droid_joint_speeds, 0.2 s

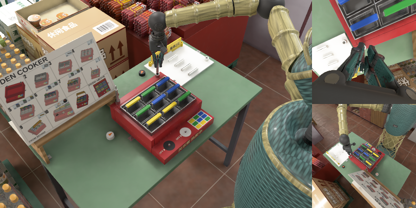R joints 112 46 64 94 -75 -79 -90, 804 -280 206, 0 0 -100, 74 68 0, 11. Torso joints 667. Base. Camera 79 664 1233, 41 -52 -75, -79 -61 0

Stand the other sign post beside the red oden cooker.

[-0.01, 0.01, -0.02, 0.02, -0.02, 0.03, 0.01, 1.00, 0.000, 0.000, 0.000, 0.00]
